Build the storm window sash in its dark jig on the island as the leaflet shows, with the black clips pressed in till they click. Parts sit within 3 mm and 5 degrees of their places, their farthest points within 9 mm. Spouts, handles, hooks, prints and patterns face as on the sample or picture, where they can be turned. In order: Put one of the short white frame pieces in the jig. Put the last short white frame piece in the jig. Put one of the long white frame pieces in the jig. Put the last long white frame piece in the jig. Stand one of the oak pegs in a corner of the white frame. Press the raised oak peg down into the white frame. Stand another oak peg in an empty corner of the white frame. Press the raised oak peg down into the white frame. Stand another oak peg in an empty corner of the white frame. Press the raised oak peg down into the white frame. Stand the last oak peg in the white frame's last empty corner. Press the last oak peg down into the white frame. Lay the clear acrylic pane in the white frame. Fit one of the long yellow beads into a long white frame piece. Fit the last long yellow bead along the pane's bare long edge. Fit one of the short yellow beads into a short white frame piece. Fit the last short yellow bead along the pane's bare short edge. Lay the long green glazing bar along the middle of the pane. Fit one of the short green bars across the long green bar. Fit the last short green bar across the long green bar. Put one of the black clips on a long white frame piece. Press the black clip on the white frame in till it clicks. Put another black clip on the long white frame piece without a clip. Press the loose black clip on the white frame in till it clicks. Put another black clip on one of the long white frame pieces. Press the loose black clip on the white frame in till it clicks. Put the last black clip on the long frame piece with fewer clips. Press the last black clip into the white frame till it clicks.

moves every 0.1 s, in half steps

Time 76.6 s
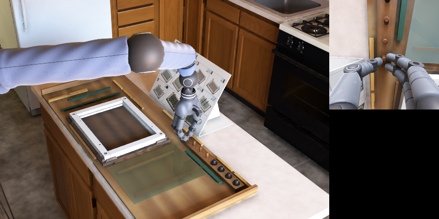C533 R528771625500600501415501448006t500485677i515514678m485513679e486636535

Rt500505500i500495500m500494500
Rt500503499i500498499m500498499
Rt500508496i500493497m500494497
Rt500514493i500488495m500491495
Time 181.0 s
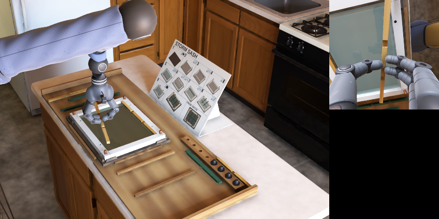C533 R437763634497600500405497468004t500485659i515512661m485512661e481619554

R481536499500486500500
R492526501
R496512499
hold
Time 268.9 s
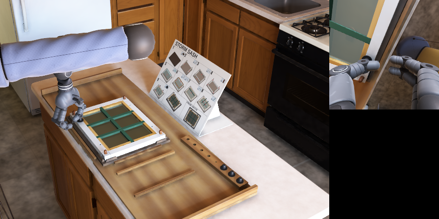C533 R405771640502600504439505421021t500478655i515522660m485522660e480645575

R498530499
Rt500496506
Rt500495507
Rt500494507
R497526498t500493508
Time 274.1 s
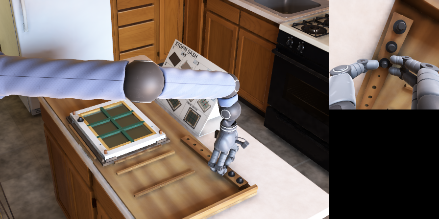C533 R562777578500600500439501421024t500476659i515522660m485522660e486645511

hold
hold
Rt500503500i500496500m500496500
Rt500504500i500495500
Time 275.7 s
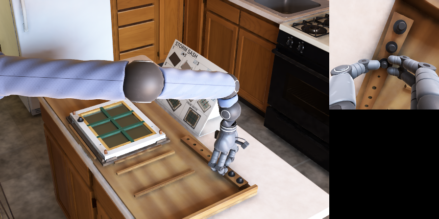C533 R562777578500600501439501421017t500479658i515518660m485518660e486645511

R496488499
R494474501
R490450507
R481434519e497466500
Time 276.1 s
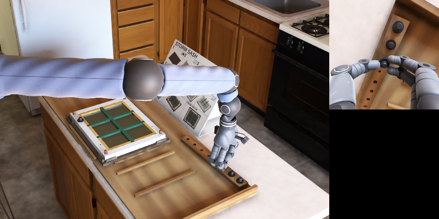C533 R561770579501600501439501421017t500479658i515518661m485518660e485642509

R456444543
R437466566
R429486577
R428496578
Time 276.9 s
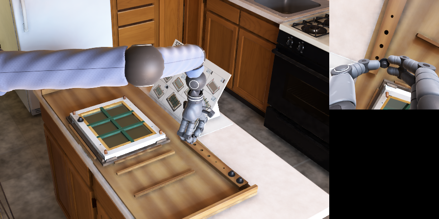C533 R531764610501600501439501421017t500479658i515518661m485518660e486636518

R424498580
R427496580
R425498579
R425498579e501504563
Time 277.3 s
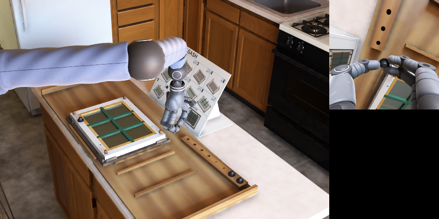C533 R517764626500600501439501421017t500479658i515518661m485518660e486638529

R425498579
R424496580
R423498578
R425496579
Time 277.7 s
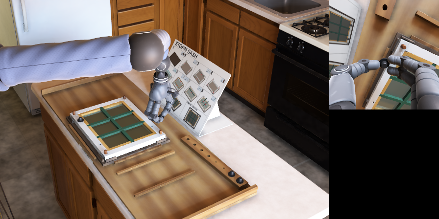C533 R498764646500600501439501421017t500479658i515518661m485518660e486638543

R425496579e491504573
R425498579
R425498579
R425498579
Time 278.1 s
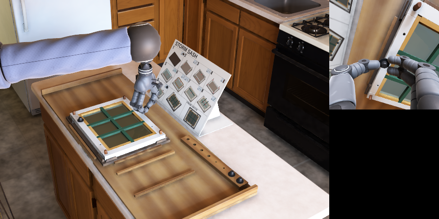C533 R482764664500600501439501421017t500479658i515518661m485518660e483639560

R425496579
R426496577e477508582
R435502569
R447508555
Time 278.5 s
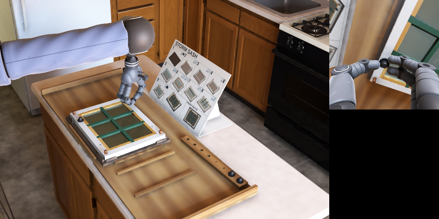C533 R467765680500600501439500421017t500479658i515518661m485518660e479640577

R468514531
R486518512
R497512500
Ri500495497m500495497
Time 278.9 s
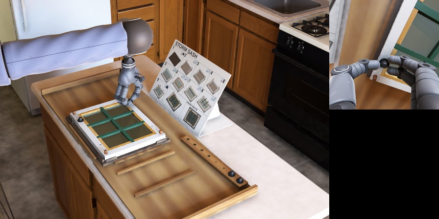C533 R464768682500600501439500421017t500479658i515518661m485518660e477644581

hold
hold
R496496502
hold
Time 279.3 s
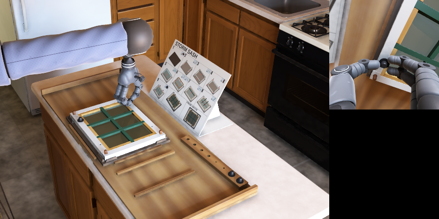C533 R464768683500600501439501421017t500478659i515518660m485518660e477644581

hold
hold
R496504499501500498500
R496510499
R498512499
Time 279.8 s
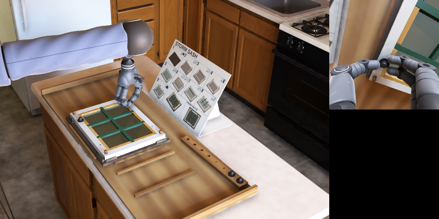C533 R464770682500600502439501421017t500478659i515518660m485518660e477644581

R498512499
hold
hold
hold
R497498500t500503499i500498499m500498499
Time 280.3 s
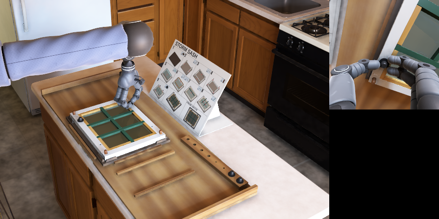C533 R464771682500600502439501421017t500478659i515518660m485518660e477646581

Rt500501500i500499500m500499500
Rt500498500i500502500m500502500
Rt500497500i500503500m500503500
Rt500496500i500505500m500504500
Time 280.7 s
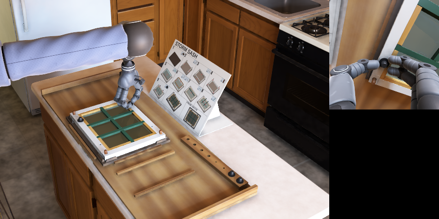C533 R464771682500600501439501421019t500477659i515519660m485519660e477646581

Rt500499500
Rm500502500
hold
R497492500
R497484500
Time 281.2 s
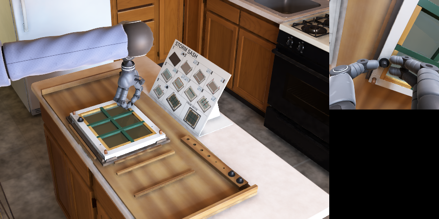C533 R464771682500600501439501421024t500476659i515523660m485522660e477645581

R492476494
R482470484
R474474474
R467486464
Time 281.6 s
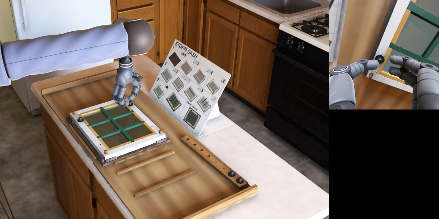C533 R461766679500600502439502421024t500476659i515523660m485522660e479642578

R469500465e506500482
R478514476
R485520489
R492520497
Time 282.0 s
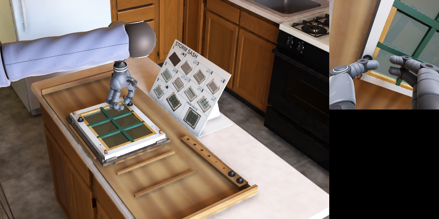C533 R457769673500600502439502421024t500476659i515523660m485522660e480643574

R497518500
R498520499
R497526498497500500500
R497530498
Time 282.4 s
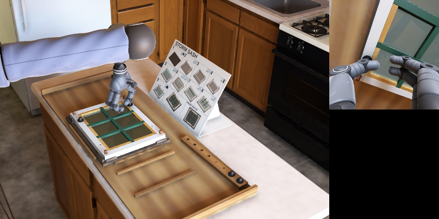C533 R457770673502600503439503421022t500478657i515523660m485522660e480645574

R497532498t500497503
Rt500497504
Rt500496506
Rt500495506
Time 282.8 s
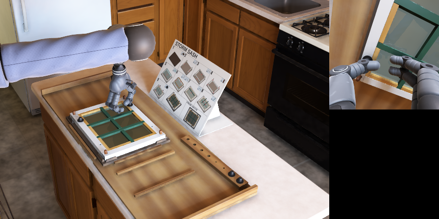C533 R457771673503600505439506421021t500479655i515523660m485522660e480645573

Rt500494507
R496522495
R496512495t500493508
R501494491
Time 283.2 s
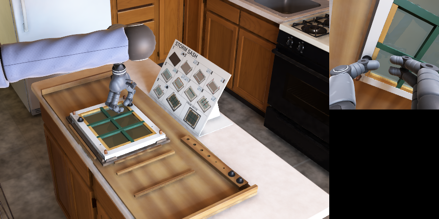C533 R457770673503600504439505421023t500477659i515523660m485522660e480645573

R510474480t500493506
R526466457
R539474430t500501498e517480433
R547490413t500504496e520490415
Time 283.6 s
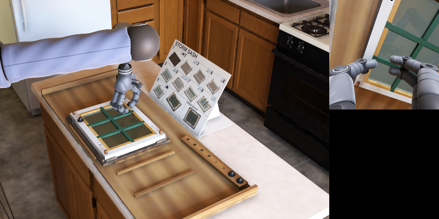C533 R464766661501600502439502421027t500472662i515523660m485522660e483641564

R549496409t500504496e518498411
R552498412e514496413
R554498413e511496411
R554498413e507496413
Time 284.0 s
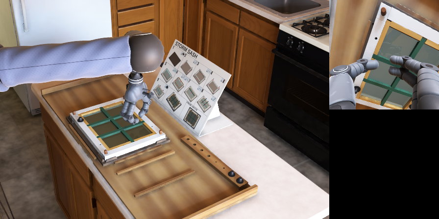C533 R477765641501600502439502421024t500475659i515523660m485522660e486639543

R554500413
R557498415
R562498419
R565500421e496500430
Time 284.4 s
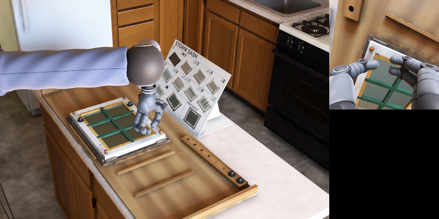C533 R489766625501600502439502421024t500475659i515523660m485522660e486639523

R568502424e495498439
R569502426
R571502430
R576502434
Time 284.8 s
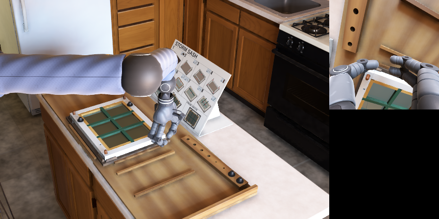C533 R508767606500600501439501421024t500475659i515523660m485522660e485639509

R579504436
R581504440e494502474
R583504444e496500485
R585504445498500499500
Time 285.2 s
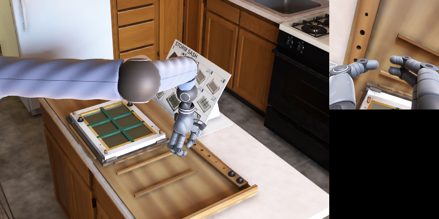C533 R527769593500600501439501421024t500475659i515523660m485522660e484639502

R586504447
R586504447
R586504447
R585506448e506512519
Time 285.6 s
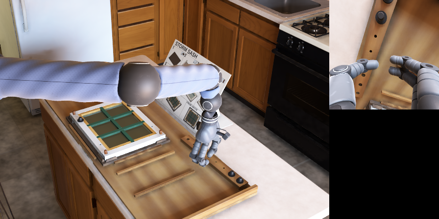C533 R547771581500600501439501421024t500475659i515523660m485522660e484641501

R587506449e507514528
R580504455e506512532
R567504460
R552498469500502497500
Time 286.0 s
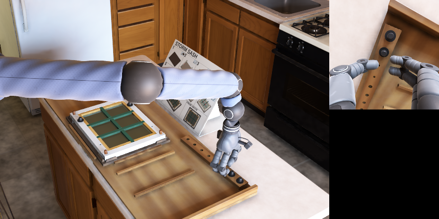C533 R565772571500600501439501421024t500475659i515523660m485522660e485642506

R533498479
R514498491
hold
R497496500
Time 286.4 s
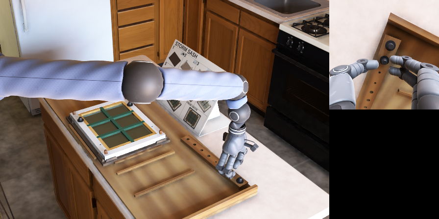C533 R568773569500600501438501421024t500475659i515523660m485522660e485643508

hold
R497496500500500500500
hold
hold
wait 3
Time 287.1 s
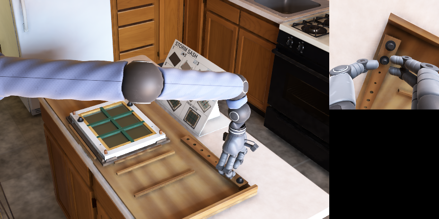C533 R568773569500600501438501421024t500475659i515523660m485522660e485643508

R497506500
R497516500
R494520501
R494516501
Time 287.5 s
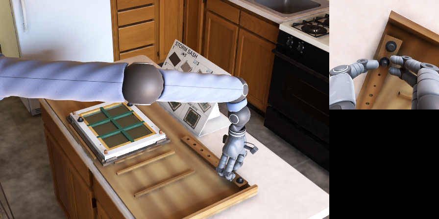C533 R568776569500600501438501421024t500475659i515523660m485522660e485645508

R497506500
R497500500
Rt500504500i500495500m500495500
hold
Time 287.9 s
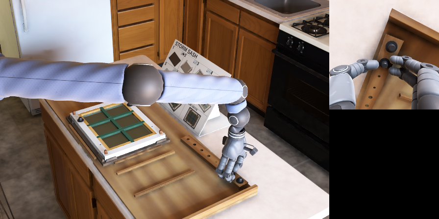C533 R568777569500600501438501421024t500476659i515522660m485522660e485646509

Rt500504500i500495500m500495500
Rt500504500i500495500m500495500
Rt500499500i500500501m500500501
R496500499t500501499i500498499m500498499
Rt500503497i500497498m500497498
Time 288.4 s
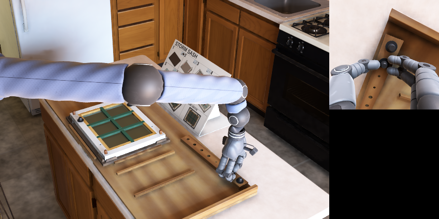C533 R568777569500600501438501421017t500478659i515518660m485518660e485646509

Rt500505497i500496498m500496498
hold
Rt500506497i500495498m500495498
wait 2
R497488500
R494476501
R489454502
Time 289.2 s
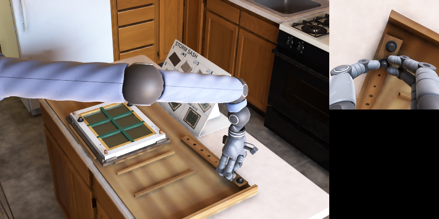C533 R568775569500600501438501421017t500478658i515518660m485518660e485645508

R479436505
R451444513
R422462522
R407480529
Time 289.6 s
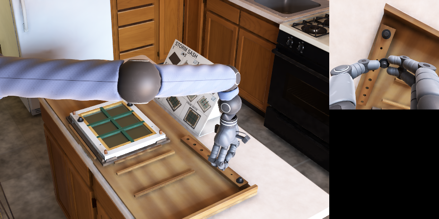C533 R558764572501600501438502421017t500478658i515518660m485518660e483638500

R402494530e493492472
R399500530e495498479
R399498533e496502482
R398498532
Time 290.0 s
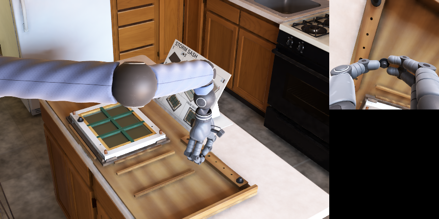C533 R537764578501600501438501421017t500478658i515518660m485518660e481636492

R399498530
R399498530
R399498530
R400498531e500500503
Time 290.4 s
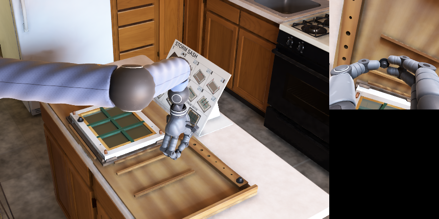C533 R514764585501600501438501422017t500478658i515518660m485518660e480637489

R400498531
R399496533
R400498531
R399498530
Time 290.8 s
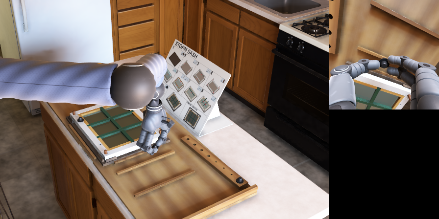C533 R495764591501600501438501422017t500478658i515518660m485518660e481637492

R399498530e508500523
R400496531e509498529
R399498533e510504537
R400500531e510506544
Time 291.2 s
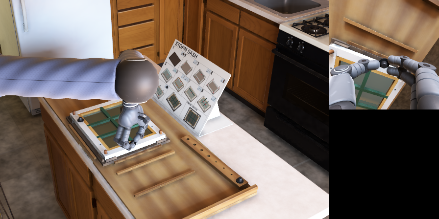C533 R470764598501600501438501422017t500478658i515518660m485518660e483637500

R400498531
R400496531
R403498531
R417504526
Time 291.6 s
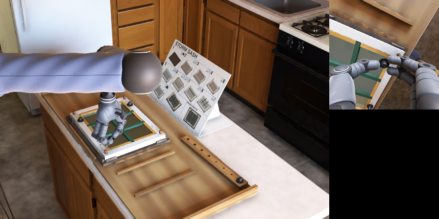C533 R449764605501600501438501422017t500478658i515518660m485518660e485638513

R433508520e506506542
R460514510e503510522
R485516504
R496510499
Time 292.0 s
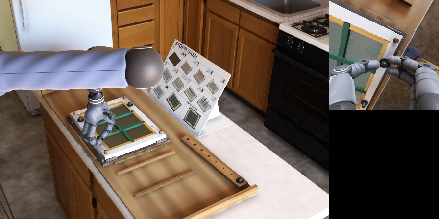C533 R439768607500600501438501422017t500478658i515518660m485518660e486640521

R497502500
hold
hold
hold
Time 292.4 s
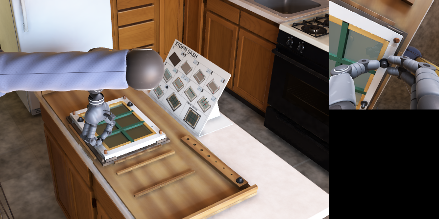C533 R439768608500600501438500422017t500478658i515518660m485518660e486641521

hold
hold
R498504499
R498510499
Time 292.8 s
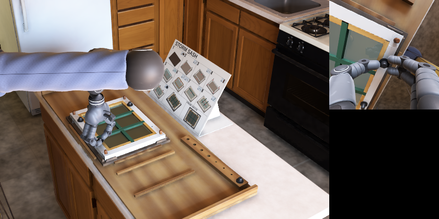C533 R440769607500600501438500422017t500478658i515518660m485518660e486641521

R497514500502498501500
R497512500
R497506500
R497500500
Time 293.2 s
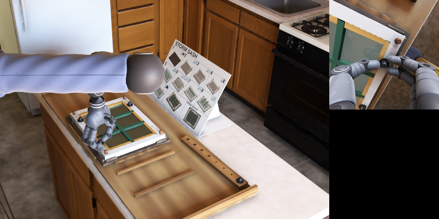C533 R439772607499600501439500421017t500478658i515518660m485518660e487643520

hold
hold
Rt500505498i500496498m500496498
Rt500502499i500499499m500499499
Rt500499500i500501500m500501500
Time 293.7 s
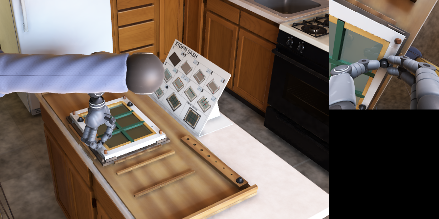C533 R439772607499600501439501421017t500478658i515518660m485518660e487643520

Rt500498500i500502500m500502500
Rt500496500i500504500m500504500
Rt500498500i500504500m500504500
hold
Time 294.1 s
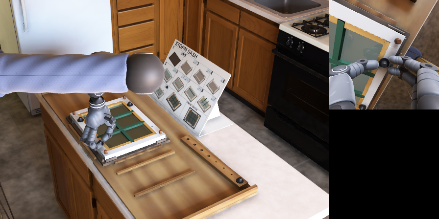C533 R440772607499600501439501421024t500475658i515522660m485522660e487643520

hold
R497496500
R497488500
R496478499
R487472491
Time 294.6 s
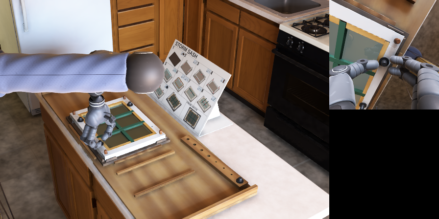C533 R439770607499600502439501421024t500475658i515522660m485522660e486642519

R478472479498500499500
R469482468e497490480
R467494464e497496478
R474506471
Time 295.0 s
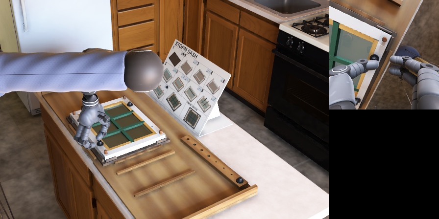C533 R435766602500600501439501421024t500476658i515522660m485522660e486640516

R481516481
R490520490
R494520498
R497518500
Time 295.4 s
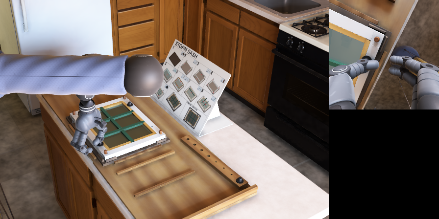C533 R432770598500600501439501421023t500477657i515522660m485522660e486643515

R497522500498500499500t500499502
R497526498
R497530498t500498504
Rt500498505
